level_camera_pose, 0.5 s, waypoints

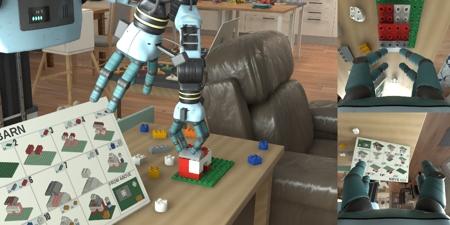R -82 245 898, -35 92 17, -43 0 -90, 112, tips 19 -66 131, 19 66 131, -19 66 131, -19 -66 131. L 62 519 1319, 0 100 0, 90 0 -44, 23, tips 19 19 131, 19 -20 131, -19 -21 131, -19 20 131. Base. Camera 626, 0 30 95, 100 -1 0
R479561475465592517457500410112t500500500i500500500m500500500r500500500 L515630580500600500590500456023t500500500i500500500m500500500r500500500 B500500500

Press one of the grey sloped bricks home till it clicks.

L515632580500600500590500456015t500498500i500503500m500503500r500497500 B501500500
